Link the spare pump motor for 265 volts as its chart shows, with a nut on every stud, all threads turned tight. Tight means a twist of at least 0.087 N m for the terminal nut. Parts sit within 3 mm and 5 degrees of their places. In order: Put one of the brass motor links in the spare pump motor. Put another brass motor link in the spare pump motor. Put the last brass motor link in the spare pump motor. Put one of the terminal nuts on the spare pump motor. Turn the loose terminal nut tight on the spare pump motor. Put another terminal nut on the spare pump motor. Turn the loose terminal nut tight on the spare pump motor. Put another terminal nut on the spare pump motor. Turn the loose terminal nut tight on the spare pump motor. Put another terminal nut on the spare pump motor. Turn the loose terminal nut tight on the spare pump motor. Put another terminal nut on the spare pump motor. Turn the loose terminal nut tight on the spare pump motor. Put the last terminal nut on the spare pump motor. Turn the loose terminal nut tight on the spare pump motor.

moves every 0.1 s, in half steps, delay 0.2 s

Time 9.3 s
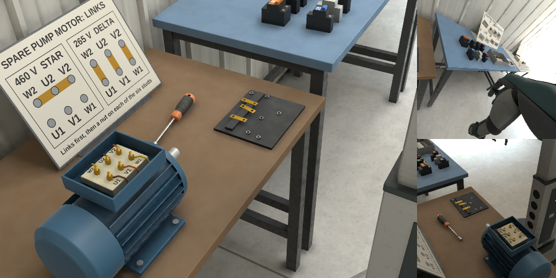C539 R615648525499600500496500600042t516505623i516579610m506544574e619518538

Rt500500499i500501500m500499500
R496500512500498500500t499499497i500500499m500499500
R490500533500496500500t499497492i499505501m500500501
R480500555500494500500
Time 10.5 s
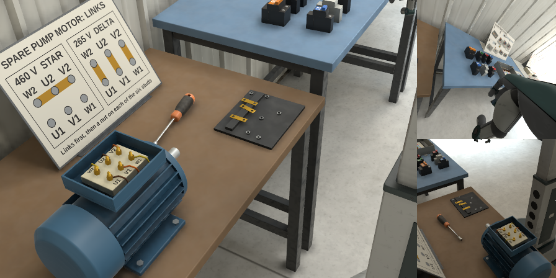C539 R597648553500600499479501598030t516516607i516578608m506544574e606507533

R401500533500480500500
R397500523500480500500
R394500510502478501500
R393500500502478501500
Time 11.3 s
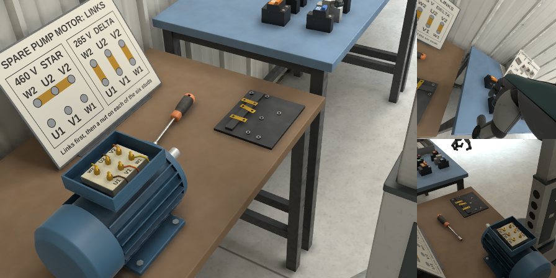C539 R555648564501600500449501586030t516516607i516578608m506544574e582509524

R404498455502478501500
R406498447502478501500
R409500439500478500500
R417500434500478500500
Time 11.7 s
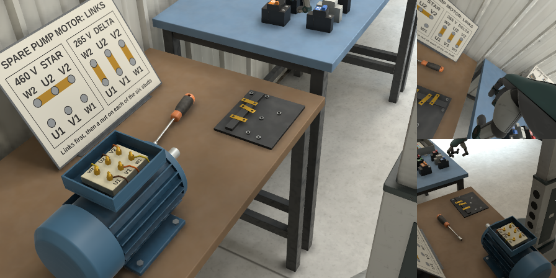C539 R533648557500600500435500576030t516516607i516578608m506544574e571511518

R420500427499480502500
R430498425499480502500
R440498428500482500500
R452500438500484500500
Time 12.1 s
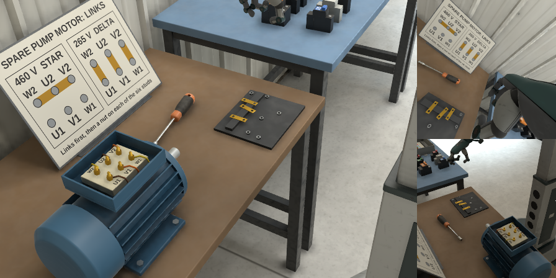C539 R515648544500600500424500565030t516516607i516578608m506544574e562512509

R465500449500488500500
R478500467499492502500
R490500484
hold
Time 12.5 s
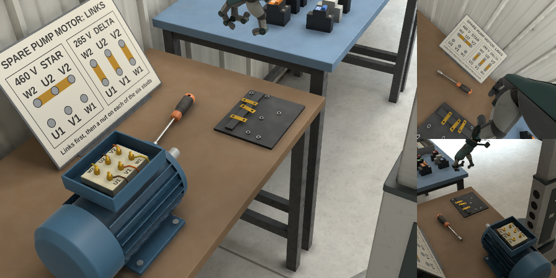C539 R504648531501600500416501555030t516516607i516578608m506544574e556513501

hold
R500500500500500500500
R500502500
R500510500e500510500
R503520499e500520500
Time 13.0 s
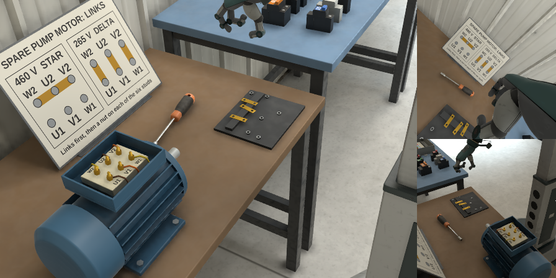C539 R503648529500600500416500554030t516516607i516578608m506544574e555513500

R503532499e500530500
R500540500e499540502
R500546500e497546501
R500542500e499542502
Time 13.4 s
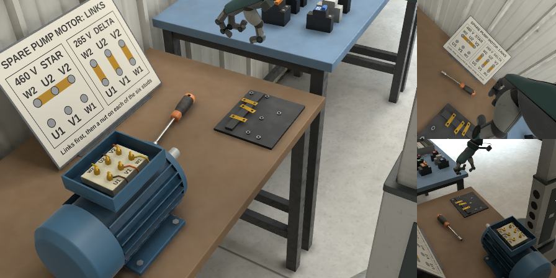C539 R503653529500600500416500554030t516516607i516578608m506544574e555517500

R500536500e500536500
R500536500e500536500
R500534500e500536500
R500534500e500534500
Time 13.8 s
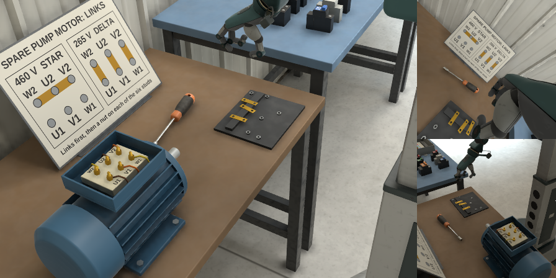C539 R503662529500600500416500554030t516516607i516578608m506544574e554527500

R500532500e501532498
R500534500e501536498
R503540499e500540500
R503538499e500538500
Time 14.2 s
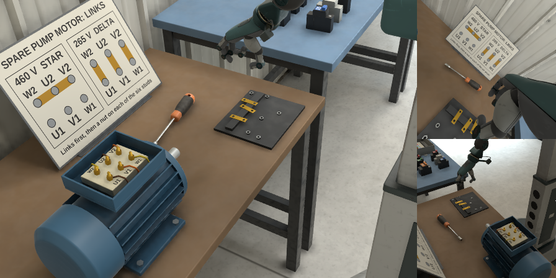C539 R503670529500600500416500554030t516516607i516578608m506544574e555534500

R500538500e500538500
R500540500e500540500
R500540500e500540500
R500538500e500538500
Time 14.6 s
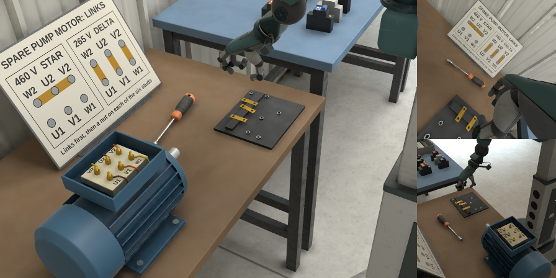C539 R503678529500600500416500554030t516516607i516578608m506544574e555543500

R500534500e500536500
R500534500e500536500
R500536500e500536500
R500536500e500536500
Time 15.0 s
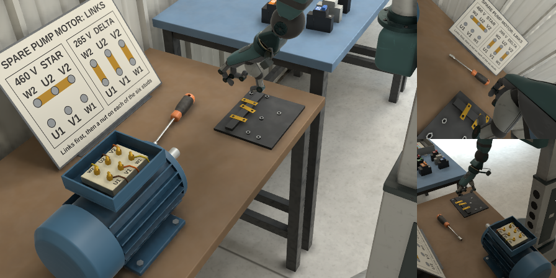C539 R503687529500600500416500554030t516516607i516578608m506544574e555551500

R500530500e503532499
R501522498e504524497
R503512499
hold
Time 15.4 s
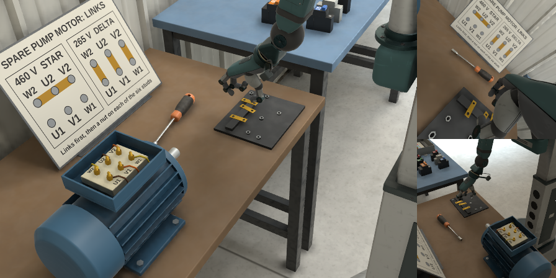C539 R503695529500600500416500554030t516516607i516578608m506544574e555559500

hold
hold
hold
R496514500
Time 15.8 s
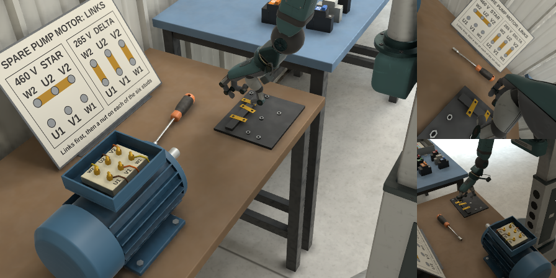C539 R503696529500600500416500554030t516516607i516578608m506544574e555561500

R491526500
R489536499500498500500
R489542499
R491540500
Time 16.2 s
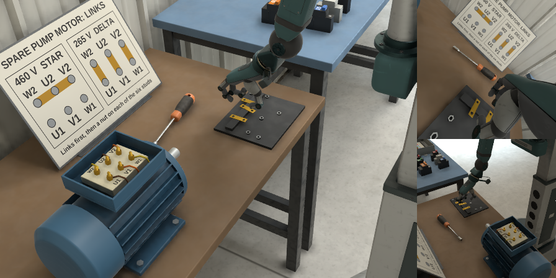C539 R502700529500600500416500554030t516516607i516578608m506544574e554563500

R495534502
R497526501
R498520499
R498514499
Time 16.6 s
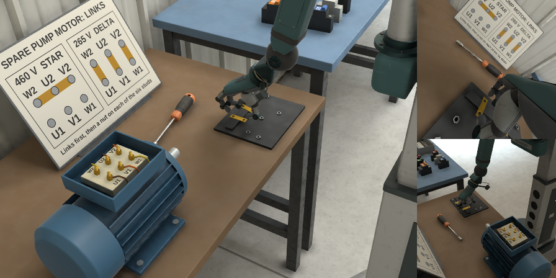C539 R500708529500600500415500553030t516516607i516578608m506544574e552572501

R500508500
hold
hold
Rt501504499i501495500
